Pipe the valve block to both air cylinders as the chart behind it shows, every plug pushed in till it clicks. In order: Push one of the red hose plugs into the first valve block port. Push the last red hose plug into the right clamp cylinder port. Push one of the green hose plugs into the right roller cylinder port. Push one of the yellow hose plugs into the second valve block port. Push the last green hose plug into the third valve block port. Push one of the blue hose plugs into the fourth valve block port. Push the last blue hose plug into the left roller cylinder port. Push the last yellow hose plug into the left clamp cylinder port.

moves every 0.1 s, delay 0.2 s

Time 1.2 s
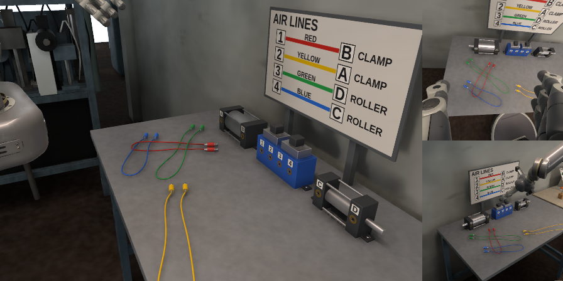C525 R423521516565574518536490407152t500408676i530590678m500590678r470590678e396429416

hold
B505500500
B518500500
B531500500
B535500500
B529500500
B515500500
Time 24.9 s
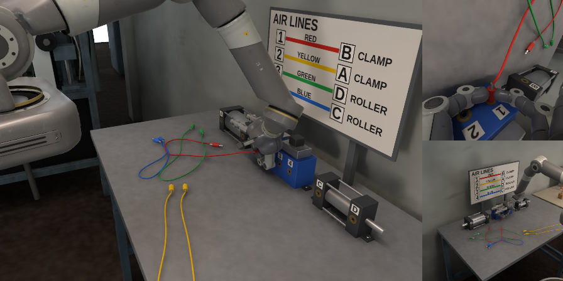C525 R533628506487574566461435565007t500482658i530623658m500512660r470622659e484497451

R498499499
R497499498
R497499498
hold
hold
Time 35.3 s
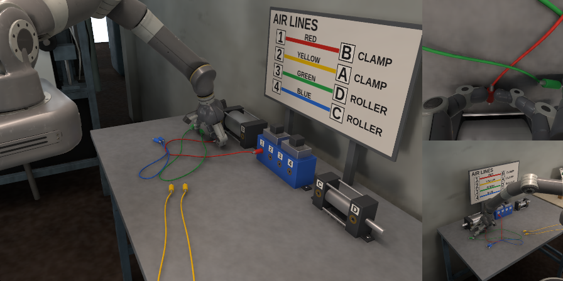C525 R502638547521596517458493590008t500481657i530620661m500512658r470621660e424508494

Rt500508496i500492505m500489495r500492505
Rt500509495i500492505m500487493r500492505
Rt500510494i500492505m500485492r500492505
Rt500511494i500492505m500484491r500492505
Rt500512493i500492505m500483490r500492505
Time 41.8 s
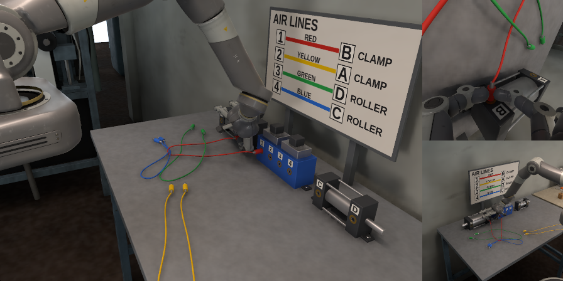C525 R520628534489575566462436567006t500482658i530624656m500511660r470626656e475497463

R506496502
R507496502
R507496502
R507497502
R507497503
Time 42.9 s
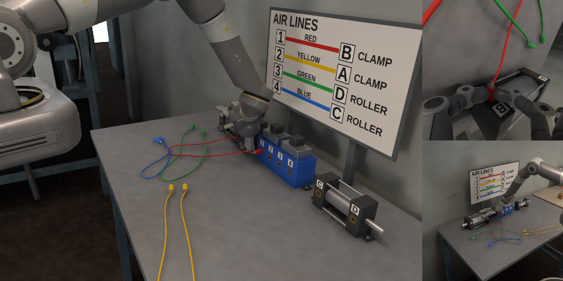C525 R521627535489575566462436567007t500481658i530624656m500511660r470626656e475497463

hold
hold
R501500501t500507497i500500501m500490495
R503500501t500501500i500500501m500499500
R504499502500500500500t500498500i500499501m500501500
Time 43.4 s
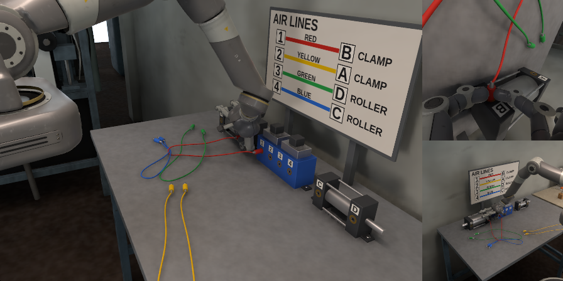C525 R521627535490575566462436567007t500481658i530625656m500511660r470626656e475497463

Rt500497500i500499500m500503500
R501501501t500496500m500504500
R499500499t500492501m500510500
R496498496t500487500i500501500m500512500r500499501
R493494492t500490499i500500501
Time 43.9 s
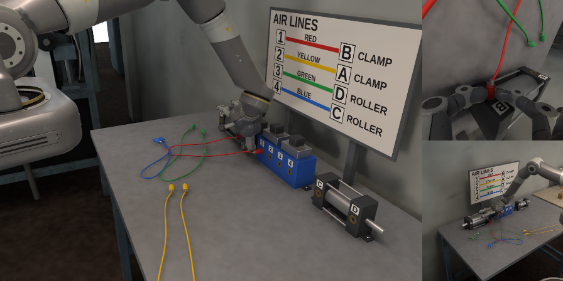C525 R522627535489575566462436567013t500479658i530624656m500515661r470626656e475497463

R489490488499497498500t500498499i500500501
R484488488497494495500
R477489493496491492500t500503500m500501499
R471490499495489490500
R469492506494487489500
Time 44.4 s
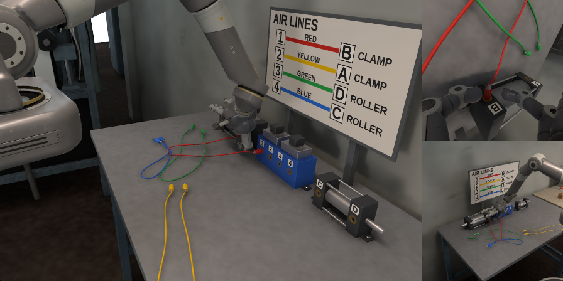C525 R516623530490577563454440566031t500471658i530625656m500525661r470625657e473490462

R470494512493486489500
R472497516493485489500
R474498519493484489500
R477499520493484490500
R479499522493485490500
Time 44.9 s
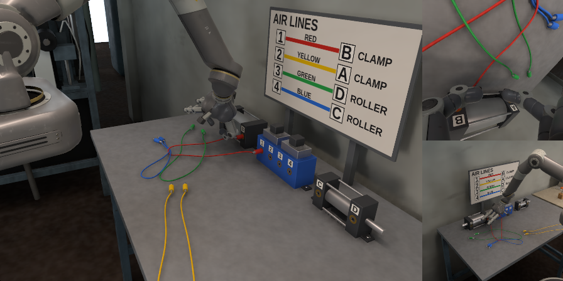C525 R500620535492585552427459555031t500472658i530625657m500526660r470625657e458480470

R482500524493484490500
R483501527492484491500
R486503529492484492500
R489504531493484492500
R493506531494485493500
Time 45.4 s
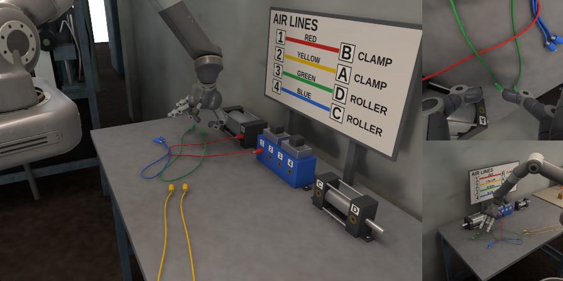C525 R489620548494592538408480533031t500472658i530625657m500526660r470625657e441482481

R497508530495487494500
R502511525496490496500
R505514519498493498500
R505514511499497499500
R503511504
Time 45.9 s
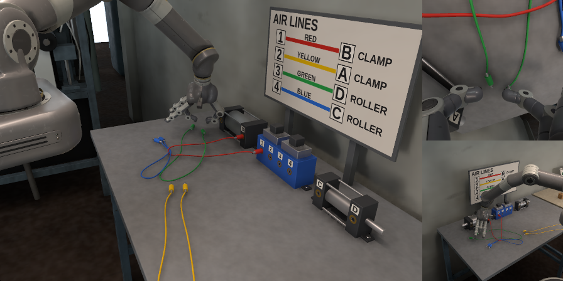C525 R488625563496596526401493510031t500472658i530625657m500526660r470625657e433497489

R501506501
hold
hold
hold
R500506501501507500500
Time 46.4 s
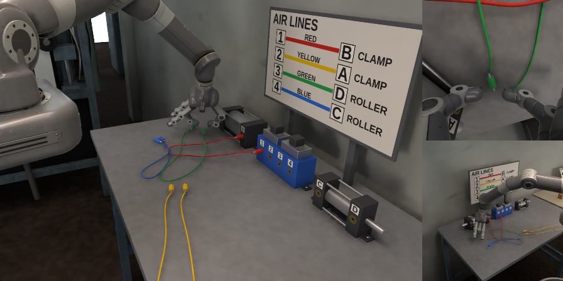C525 R489629565496597526401494509031t500472658i530625657m500526660r470625657e435504490

R500513502501513500500t500502499i500499501m500497499r500499501
R499515501500510500500t500502500i500499500m500498500
R499512500t500502499i500499501m500497499
R500510500t500501501i500501499m500500501
R501509500t500501499i500502498m500497499
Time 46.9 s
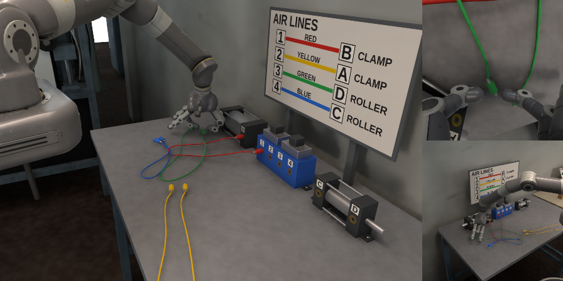C525 R488634566499596527403493522027t500473657i530623659m500524659r470624657e433507491

R500506500t500500501i500503497m500501501r500500499
R500503500
Ri500504496r500501499
R500501500r500503497
Rr500503497
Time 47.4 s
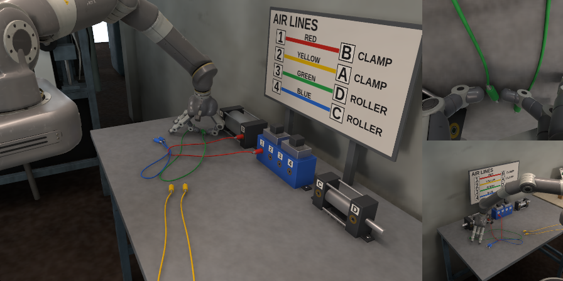C525 R489637566499596527403493522027t500474658i530622660m500524660r470621661e434511492

Ri500504496r500505496
Rt500504500i500503497m500496500r500504496
Rt500505500m500495500
R500500500m500495500
Rt500504500m500495500
Rt500503500m500495500
Rt500503500m500495500
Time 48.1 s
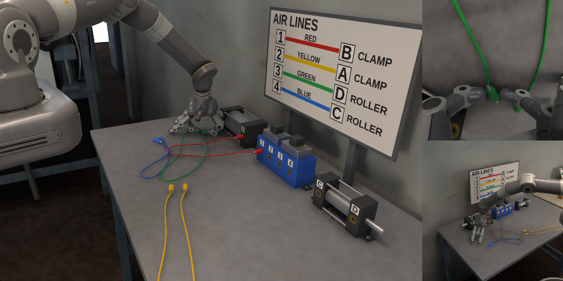C525 R489637566499596527403493522019t500478658i530621660m500520660r470620661e434511492

Rt500503500m500495500
Rt500499499m500499499
Rt500503497i500502498m500493495r500503498
Rt500508495i500498501m500486491r500499501
Rt500511494i500494504m500483490r500495504
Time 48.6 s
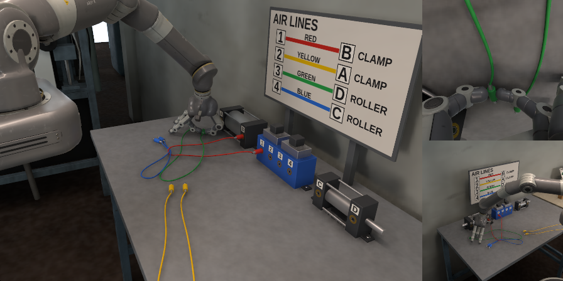C525 R489637566499596527403493522011t500480658i530621660m500515661r470620661e434511492

R500500499i500493505m500485492r500491507
Rt500512494i500494504m500483491r500491506
Ri500495504r500492506
Rt500513494i500496503r500492505
Ri500505496m500482490r500507495
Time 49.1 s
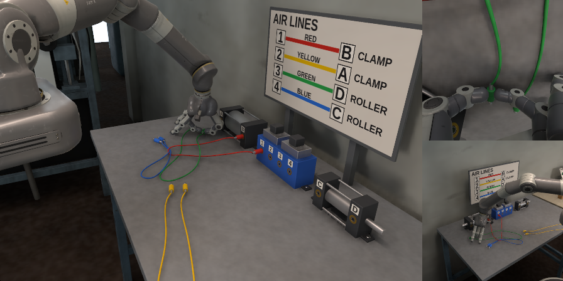C525 R488637566499596527403493522007t500481657i530613667m500512659r470613667e434511492

R501502500500500498500i500509492r500507494
Rt500512493r500509493
Ri500509493m500481489r500508493
Ri500508493r500510492
Ri500508494
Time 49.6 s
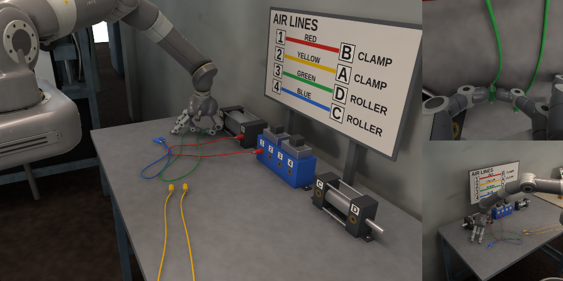C525 R488637566499596527403493522007t500483658i530615665m500513660r470615665e434511492

Ri500503498r500505495
hold
hold
hold
R501494499
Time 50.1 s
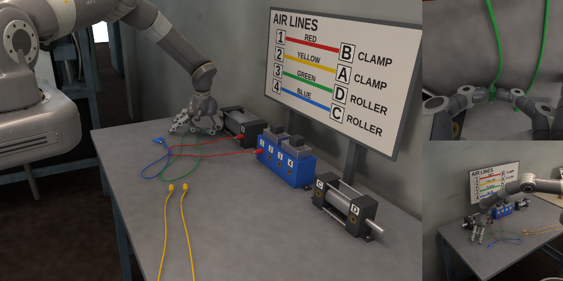C525 R488637566500596527403494522007t500483658i530622660m500513660r470625656e434510492

R502485497
R506477489500501500500
R511474476501502501500
R518476462502504502500
R523480451503507502500
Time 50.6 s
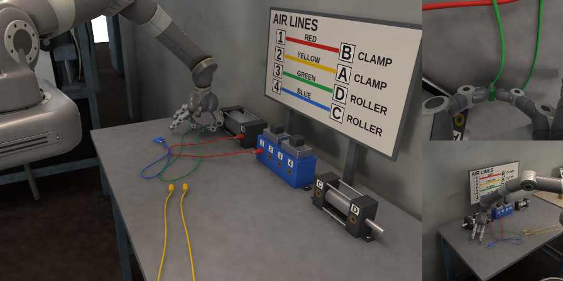C525 R490632564500596527403494522007t500482658i530621660m500513660r470626655e433505491

R525485445504509503500
R525489444504509504500
R526492443504510505500
R526494444505510505500
R525495444505511505500
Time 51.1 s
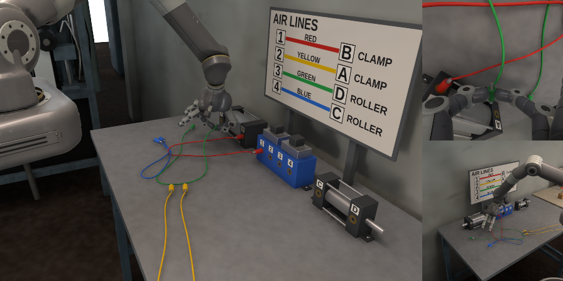C525 R502621538500594534407488534007t500482658i530621660m500513660r470626655e443484481

R526496443505511505500
R526497443506511506500
R526498443506511506500
R527498443506512507500
R526499444506512507500
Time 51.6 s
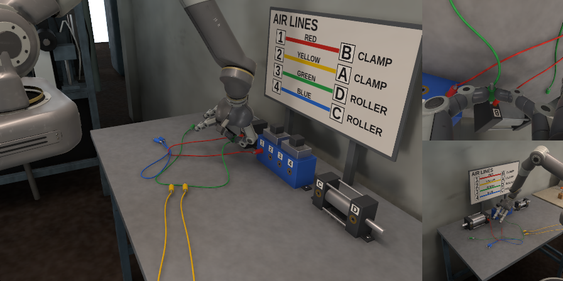C525 R516619507500590543418475551007t500482658i530621660m500513660r470626655e462475464

R526500443506511507500
R527501443506511507500
R527501443506511507500
R527501444506510507500
R527502444506509507500
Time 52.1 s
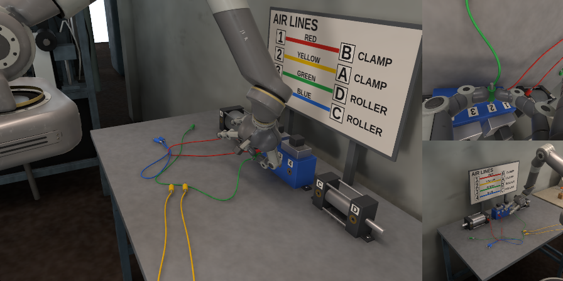C525 R531618476499585553435459564007t500482658i530621660m500513660r470626655e479476444

R527503444506509507500
R527504445505509507500
R528505445505508507500
R528506445504507506500
R529507446504507505500
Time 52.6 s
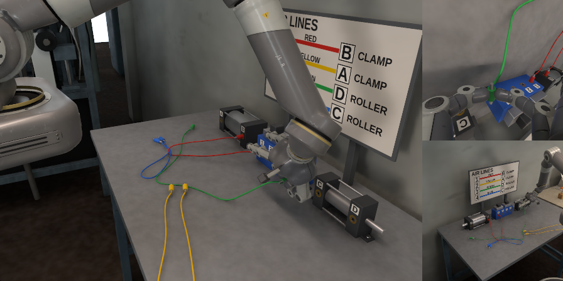C525 R546619445499578562454444569007t500482658i530621660m500513660r470626655e493485421

R527508453503505504500
R524510461502503503500
R521511472
R518511482
R515509492
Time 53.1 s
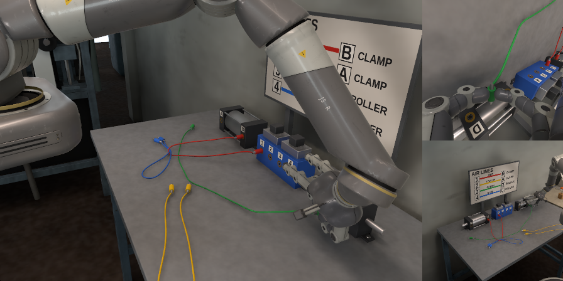C525 R561623418498574568467436569007t500482658i530621660m500513660r470626655e501501400

R511507499
hold
R501501501
hold
hold
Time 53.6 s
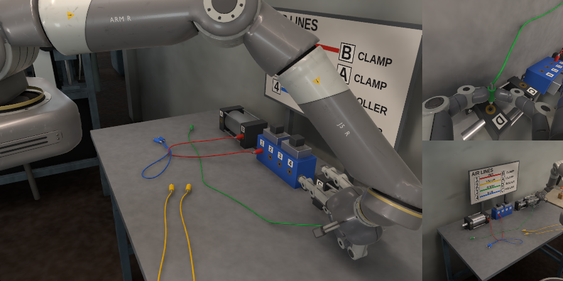C525 R568628413498574568467435569007t500482658i530621660m500513660r470626655e503510395

R504499501499499501500
R508498502499498502500
R509499503499497503500
R508500504498497503500
R508500504499498502500
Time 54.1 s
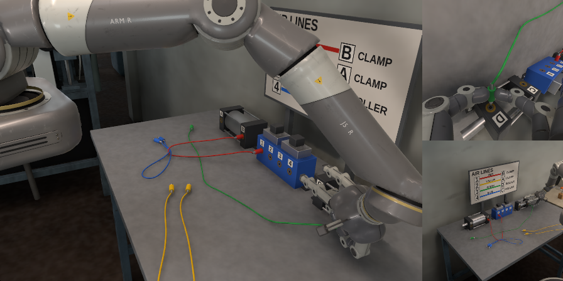C525 R570627414496574567467436569007t500482658i530621660m500513660r470626655e503512395

R507499503
R506500502
R506499503
R507499503
R509499504
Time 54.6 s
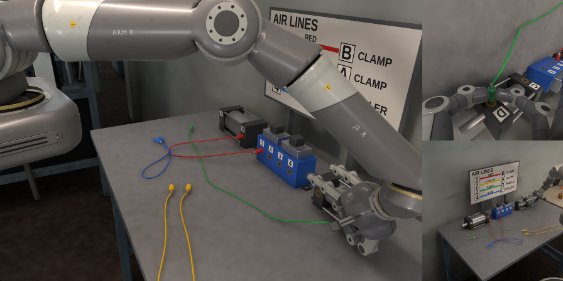C525 R574627416491575566467436569007t500483658i530621660m500513660r470626655e503518394

R509499504
R510498504
R509499504
R506499503
R501499501
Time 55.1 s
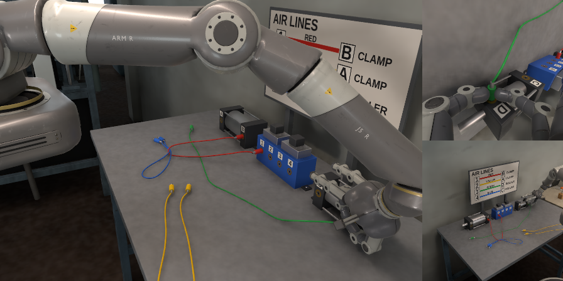C525 R576627417491575565467436569007t500483658i530621660m500513660r470626655e503521394

R498499499
R497500499
R496500498
R496499498
hold
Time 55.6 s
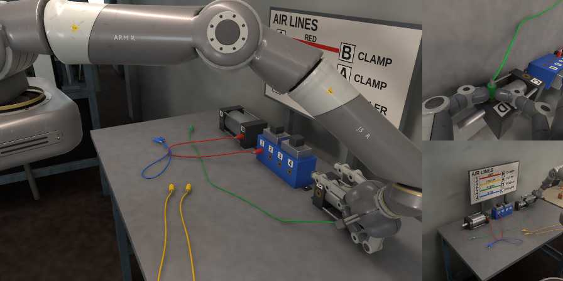C525 R577627417492575566467436569007t500483658i530621660m500513660r470626655e504521394

hold
hold
R500500500t500509495i500497503m500486492r500499501
R501500501t500503498i500499501m500495497
Rt500499500i500501500m500501500r500501500
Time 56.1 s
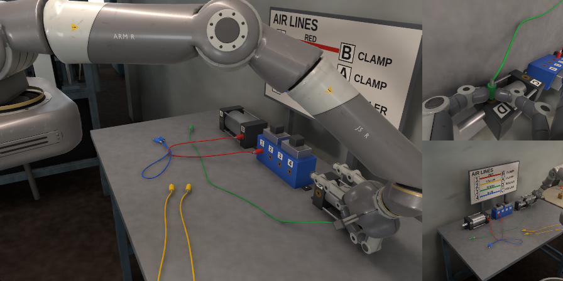C525 R576627417491575566467436569007t500482658i530621660m500512660r470626655e504520394

Rt500498500m500502500r500501499
Rt500496500m500504500
R499500500t500495500m500505500r500498501
R497500499t500494500i500503498m500508500r500500499
R496500498t500497500i500504497m500506500r500501499
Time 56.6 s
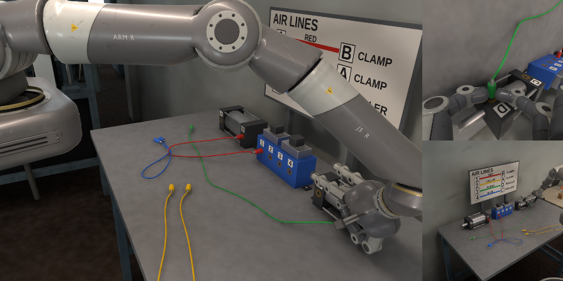C525 R576627417491575566467436569010t500481658i530620661m500514660r470625657e503520394

R495500498500501499500
R495500498i500502498
R496500499i500501499
R498501499i500503497
hold
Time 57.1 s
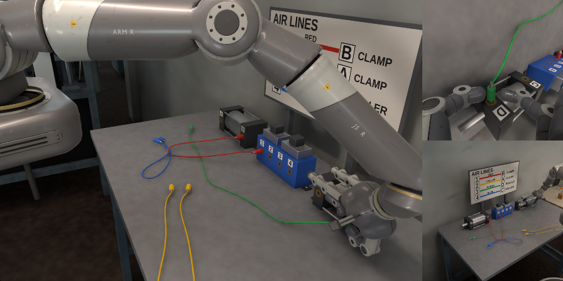C525 R574627416493575566467436569022t500476658i530623659m500522660r470620661e503517395

R499500500r500505496
hold
Rr500505496
Rt500504500i500502498m500495500r500502498
Rt500505500
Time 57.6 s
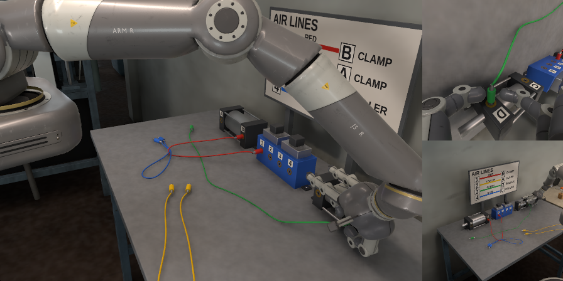C525 R574628416493575566467436569022t500476658i530622659m500522660r470623659e503517395

Rt500505500m500494500
Rt500504500i500503497m500494500
Rt500503500m500494500
Rt500503500m500494500
Rt500499499m500499499
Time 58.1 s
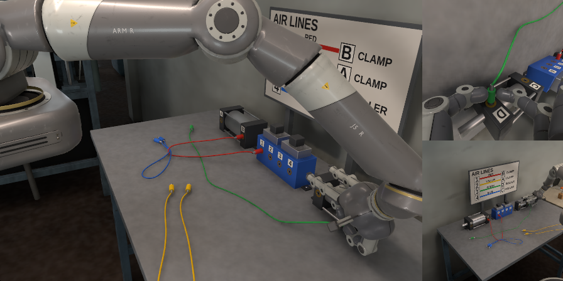C525 R574628416493575566467436569011t500481658i530621660m500516661r470622659e503517395

Rt500504497i500502498m500493495r500501499
Rt500508494i500498501m500486490r500497502
Rt500511493i500495504m500482489r500493505
Ri500494505r500492506
Rt500512493i500495503m500480488r500495504
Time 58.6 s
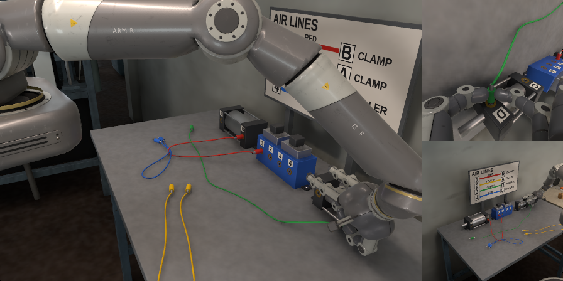C525 R574628416493575566467436569007t500482658i530619662m500512660r470620661e503517395

Ri500496503r500498501
Ri500497502
Ri500494504r500499500
Ri500504497r500506496
Ri500507495r500511492
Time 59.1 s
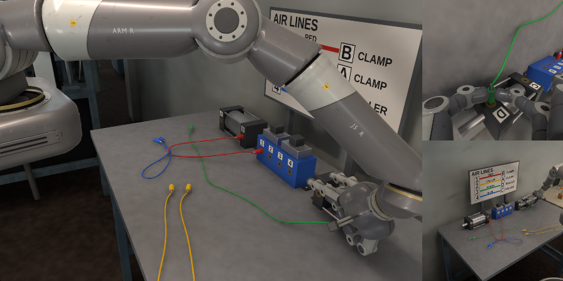C525 R574628416493575566467436569007t500482658i530610669m500512660r470608670e503517395

hold
Ri500507495r500507495
Ri500506495r500507494
Rr500506495
Ri500504496
